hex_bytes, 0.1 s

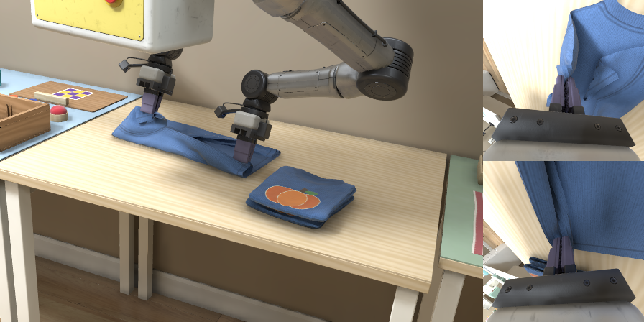R 41 505 1244, -19 92 -34, 45 39 81, 1. L -208 452 1403, -19 92 -33, 45 38 81, 4. Base. Camera 1325, 3 38 92, 100 -8 0

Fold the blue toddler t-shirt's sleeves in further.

8058297FB8617E980AFFF80386E7FC856800803FD8800800800
